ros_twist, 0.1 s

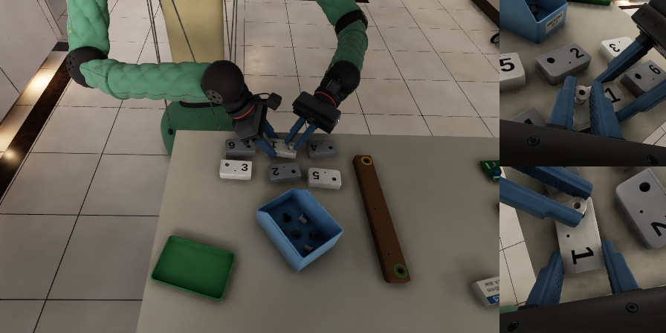R 820 194 18, 16 55 -82, 96 -28 0, 41. L 836 241 41, 62 -68 -39, -73 -68 3, 16. Camera 1284 54 569, -59 11 -80, 13 99 4

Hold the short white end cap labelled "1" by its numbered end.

right_twist: {linear: {x: 0.000, y: 0.000, z: 0.000}, angular: {x: 0.00, y: 0.00, z: 0.00}}
right_gripper: {position: 0.031}
left_twist: {linear: {x: -0.001, y: -0.004, z: -0.005}, angular: {x: 0.00, y: 0.00, z: 0.00}}
left_gripper: {position: 0.000}
